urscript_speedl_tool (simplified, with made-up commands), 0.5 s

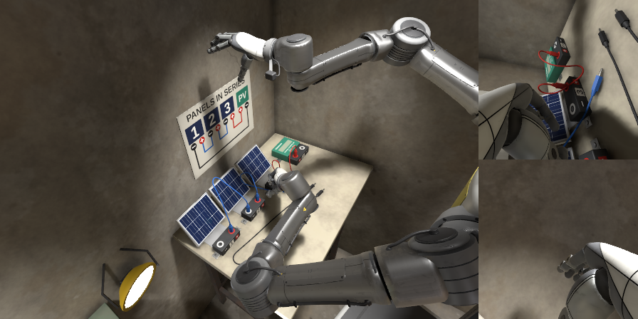R -72 321 807, -60 66 45, -61 -74 28, 104, tips 9 -10 133, 25 112 135, 7 113 135, -11 113 131. L 45 813 727, -57 80 21, -33 2 -95, 13, tips 16 -30 122, 18 -72 123, 7 -47 80, -11 -43 71. Base. Camera 915, -7 66 75, 99 10 0

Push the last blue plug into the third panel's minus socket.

right: speedl(in_tool([0.000, 0.000, 0.000, 0.00, 0.00, 0.00]), a=5)
right: rq_move(0)
right: set_thumb([0.000, 0.000, 0.000])
right: set_index([0.000, 0.000, 0.000])
right: set_middle([0.000, 0.000, 0.000])
right: set_ring([0.000, 0.000, 0.000])
left: speedl(in_tool([0.047, -0.066, -0.015, -0.05, 0.66, -0.11]), a=5)
left: rq_move(223)
left: set_thumb([0.000, 0.000, 0.000])
left: set_index([0.000, 0.000, 0.000])
left: set_middle([0.000, 0.000, 0.000])
left: set_ring([0.000, 0.000, 0.000])
set_base([0.000, 0.000, 0.000])
